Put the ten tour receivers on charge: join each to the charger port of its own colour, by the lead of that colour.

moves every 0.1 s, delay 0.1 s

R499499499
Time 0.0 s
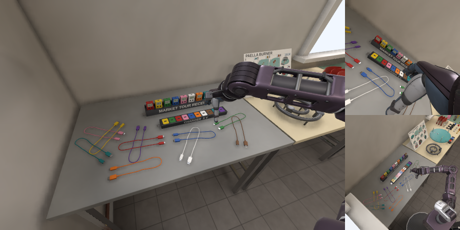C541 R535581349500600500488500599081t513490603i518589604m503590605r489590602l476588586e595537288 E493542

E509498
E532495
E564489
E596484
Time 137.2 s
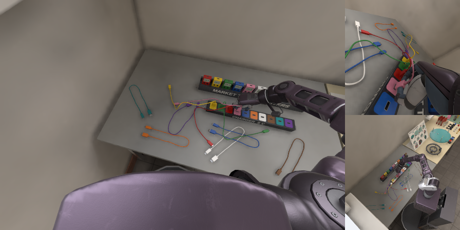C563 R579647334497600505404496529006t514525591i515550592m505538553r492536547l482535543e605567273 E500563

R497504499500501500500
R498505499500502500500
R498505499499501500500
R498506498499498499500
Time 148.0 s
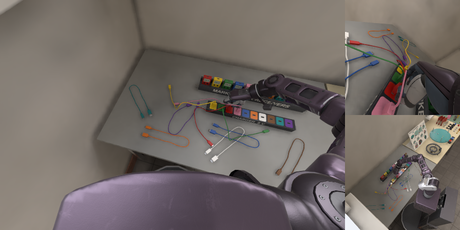C563 R568644336493600497404495528003t514528590i515552592m505536562r492533556l482533550e602568278 E500563

R499503498
R499504499t500501500i500498500
R500504500t500498501
R501503500t501506497i502491495m500500499r500501498l501500498
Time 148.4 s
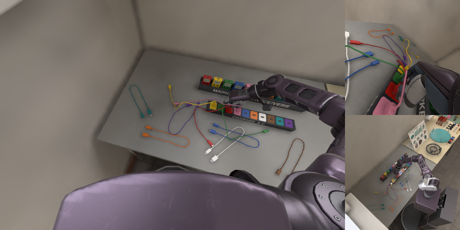C563 R568644336494600497404495528000t514530589i515549592m505536562r492533556l482533550e602568278 E500563

R501504499t503514492i504483488m500500497r500500497
R501505498t503518490i504481486
R501507497t502515492i503483489m500500497r500500498l501500498
R502508498t502514493i503484490m500500497r500500498
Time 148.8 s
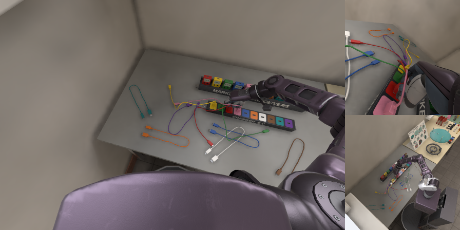C563 R569645336494600497404495528000t514531588i516547591m505537560r492534553l482533548e603568278 E500563

R501508499t502512494i503485491r500500498l500500498
Rt502511495i502487492m500500497r500500498l500500498
Rt502510496i502488494r500500498l500500498
Rt502509496i502489494m500500497r500500498
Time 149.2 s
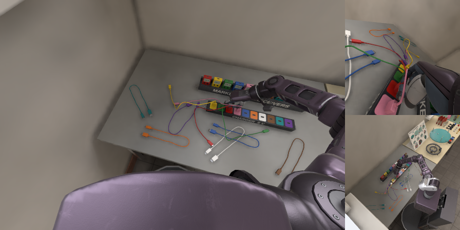C563 R570645336493600497404494528000t514531588i516546591m505537556r492533551l482533546e602569278 E500563

Rt502509497r500500498l500501498
R500505499t501507498i501491496m500500499l500500499
R500502499t501501500i500499498m500500503r500500501l500500501
R500500499t500494503i499508501m500500505r500500504l500499504
R499499500t500491503i498511501
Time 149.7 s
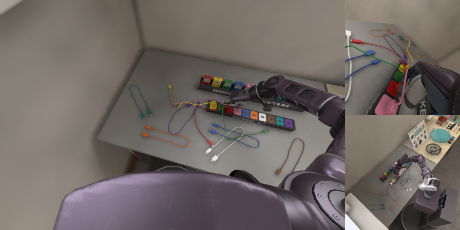C563 R570645336494600497404495527000t514531588i516547590m506536556r492533550l482533545e603569278 E500563

R499497500t500489504i498511502
R499497499t500490502i499509501m500500504r500500502l500500501
R499496499t500492501l500500501
R500495499t500492500r500500502l500500501
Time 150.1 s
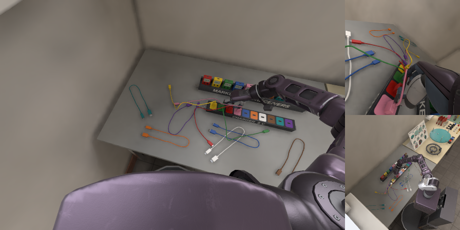C563 R569644336494600496404495527009t514524591i514556592m506536560r492533553l482532548e603568277 E500563

R500489499t501494500l500500501
R501482500l500500501
R499474499501500500500t501497501i500501500e507485495
R498468493502500500500i500498500e511480489
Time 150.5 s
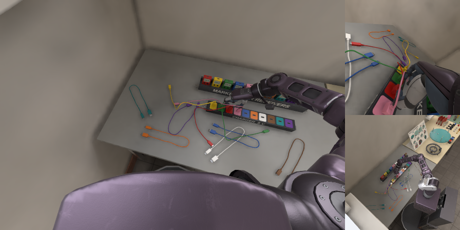C563 R570641336494600497404495527017t514519590i514560592m506536562r492533555l482532549e604566276 E500563

R495467484503500499500t500502501i500497500
R493470475504500499500t500504500
R493479476
R495489486t500503499
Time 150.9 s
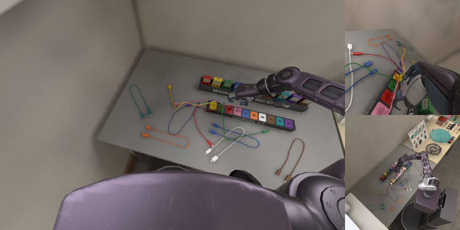C563 R568629331495600500404495527016t515519591i514558592m506536562r492533555l482532550e609558269 E500563

hold
R499500501500500500500
hold
R498501498500498500500t499497500i500502500
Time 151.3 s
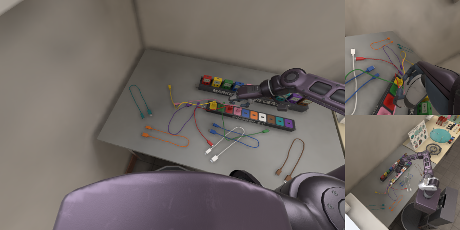C563 R567626327495600501404495527012t515522590i514558592m506536562r492533555l482532550e610557265 E500563

R489506492500489500500
R480512486500479499500
R475516483500468499500
R474517482500461499500
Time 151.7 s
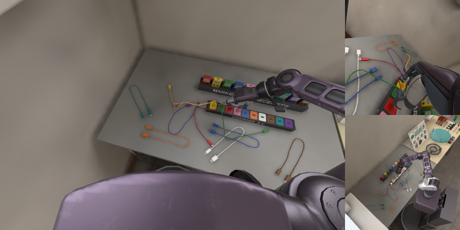C563 R563629324495600501400495509016t514519590i514559592m506536562r492533555l482532550e608560270 E500563

R475516483500457499500e483511530
R476515483500456499500e480511532
R477514483500456499500e478510532
R476516483500456499500e476511531
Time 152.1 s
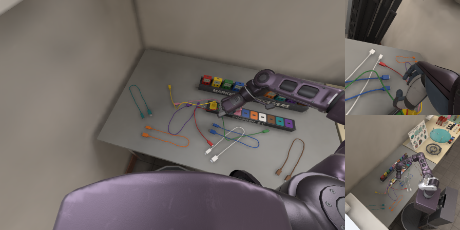C563 R554635318496600499409496459016t514519590i514559592m506536562r492533555l482532550e603563279 E500563

R476520483501457499500e473505533
R476524483501460499500e469499536
R483523487500474499500e474498528
R491520493500488499500e483501516
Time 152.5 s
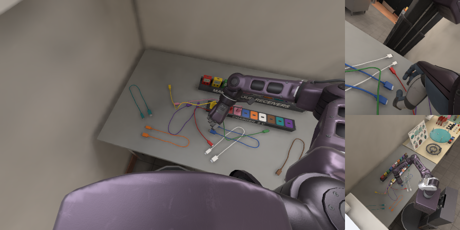C563 R545643311498600498447498415016t514519590i514559592m506536562r492533555l482532550e593565292 E500563

R497512497500497500500e493504505
R499505498
hold
hold
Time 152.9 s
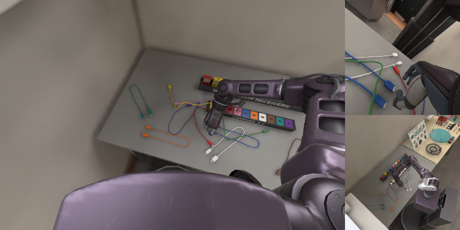C563 R543649309499600498457497410016t514519590i514559592m506536562r492533555l482532550e588566296 E500563

hold
R506508496500501500500
R512515493
R511518494500501500500
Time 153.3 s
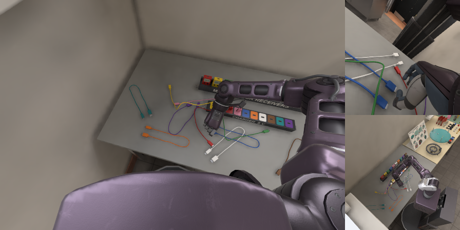C563 R545650309499600498456497410016t514519590i514559592m506536562r492533555l482532550e589566295 E500563

R504514498
R500512499
R499509500
R499507499
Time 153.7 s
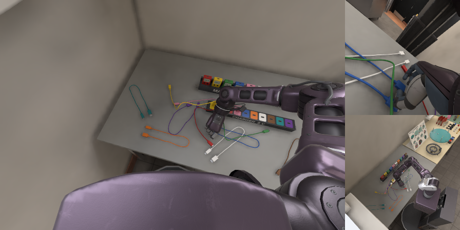C563 R547656308499600498456497410016t514519590i514559592m506536562r492533555l482532550e589570294 E500563

hold
R499503499
Rt500500501
hold
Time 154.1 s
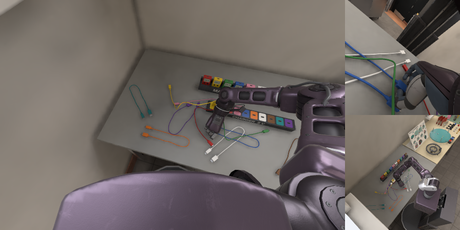C563 R547657308499600499456498410016t514520590i514559592m506536562r492533555l482532550e588571295 E500563

hold
Rt501504501i501495500
hold
Ri500495500
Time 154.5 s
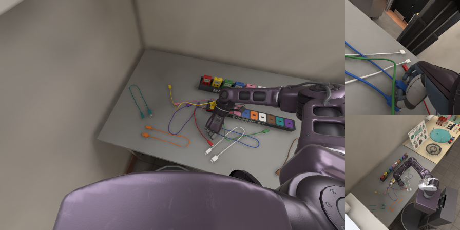C563 R547657308499600499456498410013t514521590i515557592m506536562r492533555l482532550e588571295 E500563

Rt500503500i500495500
Ri500495500
Rt500498500i501495500
Rt500499500i500499499
